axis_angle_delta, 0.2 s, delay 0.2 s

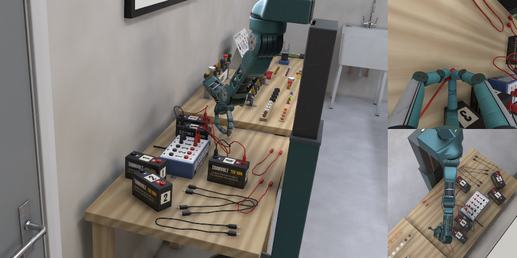R 247 -328 44, -37 47 -80, 44 85 30, 6, tips 0 -14 151, 5 3 150, -13 7 152. Base. Camera -131 1632 888, 25 -89 -39, -95 -30 6

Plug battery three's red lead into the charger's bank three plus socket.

position: -0.5 -0.5 1.1; rotation: -0.93 -0.32 0.18 2.7; gripper: 0.0; thumb: -0.1 0.8 -0.4; index: 0.0 -0.1 0.0; middle: 0.9 -1.0 -0.6
base: 0.0 0.0 0.0
